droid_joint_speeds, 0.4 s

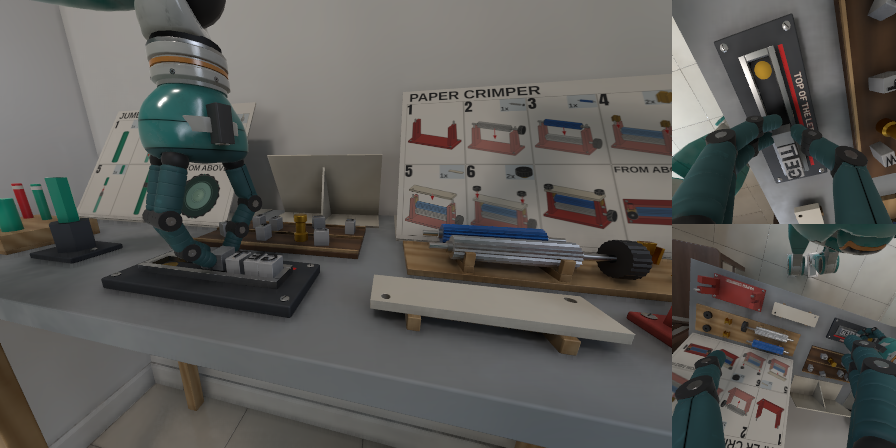R joints 7 138 68 108 -36 102 154, 322 -187 1123, 0 0 -100, 0 100 0, 126, tips 0 -75 146, 12 74 147, -12 74 147. L joints 117 59 -77 120 96 -86 -133, 424 86 841, 1 0 -100, 77 -64 0, 12, tips 0 15 145, 12 -10 144, -12 -17 147. Torso joints 355. Base. Camera 184 -12 925, 96 -12 -26, -13 -99 0

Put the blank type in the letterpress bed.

[0.00, 0.00, 0.00, 0.00, 0.00, 0.00, 0.00, 0.00, 0.000, 0.000, 0.000, 0.000, 0.000, 0.000, 0.000, 0.000, 0.000, 0.00, -0.04, 0.00, 0.00, -0.01, 0.00, 0.04, 1.00, 0.000, 0.000, 0.000, 0.000, 0.000, 0.000, 0.000, 0.000, 0.000, 0.000, 0.000, 0.000, 0.000]
